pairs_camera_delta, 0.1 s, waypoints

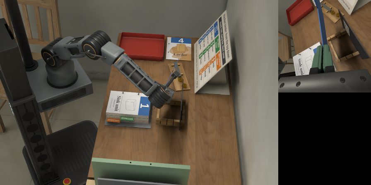R 111 -15 1690, 15 -18 97, 90 44 -6, 1. Base. Camera 1464, 0 -69 -73

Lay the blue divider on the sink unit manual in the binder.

position x=-35 y=+4 z=+2 rotation rx=+11.5 ry=-0.5 rz=+13.5 grip=-1 | base forward=+0 left=+0 turn_left=+0.0
